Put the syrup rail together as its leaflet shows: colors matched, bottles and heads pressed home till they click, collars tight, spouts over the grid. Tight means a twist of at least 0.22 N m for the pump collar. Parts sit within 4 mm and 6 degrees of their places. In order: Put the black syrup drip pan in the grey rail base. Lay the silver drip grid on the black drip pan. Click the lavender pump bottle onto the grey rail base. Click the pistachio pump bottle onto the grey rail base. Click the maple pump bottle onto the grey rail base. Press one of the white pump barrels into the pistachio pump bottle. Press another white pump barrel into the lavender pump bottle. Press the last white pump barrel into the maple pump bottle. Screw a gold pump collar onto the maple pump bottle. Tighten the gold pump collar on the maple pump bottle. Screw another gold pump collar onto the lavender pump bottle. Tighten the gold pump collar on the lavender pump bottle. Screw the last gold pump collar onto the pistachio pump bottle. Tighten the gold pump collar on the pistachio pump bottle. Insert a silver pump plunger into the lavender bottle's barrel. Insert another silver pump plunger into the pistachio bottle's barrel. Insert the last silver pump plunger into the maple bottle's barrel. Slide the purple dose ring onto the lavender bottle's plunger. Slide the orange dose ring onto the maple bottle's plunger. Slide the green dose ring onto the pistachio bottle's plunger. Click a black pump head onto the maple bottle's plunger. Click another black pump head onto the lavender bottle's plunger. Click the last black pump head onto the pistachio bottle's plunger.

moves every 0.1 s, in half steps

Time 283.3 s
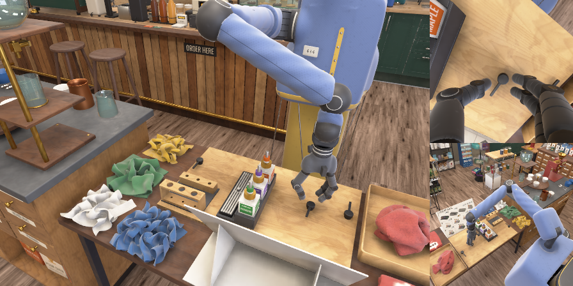C533 R581682439500600500600500505040t500468677i515531678m485530678e499549492

hold
hold
hold
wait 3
R502512500e500508498
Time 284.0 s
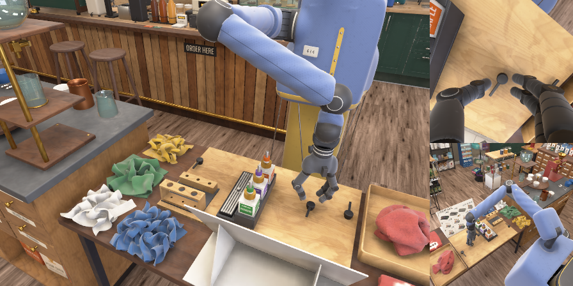C533 R581682439500600500600500506040t500468677i515531678m485530678e500549492

R500526498500502500500e501516496
R502532498
R502528498
R502528502
